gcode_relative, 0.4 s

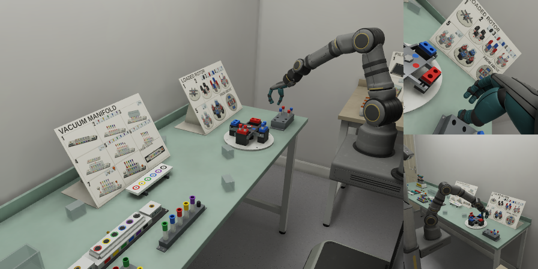R 526 -156 950, 2 1 -100, 99 -15 2, 22, tips 12 22 104, 20 57 106, 5 57 105. Base. Camera 2 1340 1523, 48 -76 -43, -85 -53 -1

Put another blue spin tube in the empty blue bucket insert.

G91 G1 X6.1 Y-80.9 Z-39.0 A-0.3 B1.0 C-4.1 S22.0
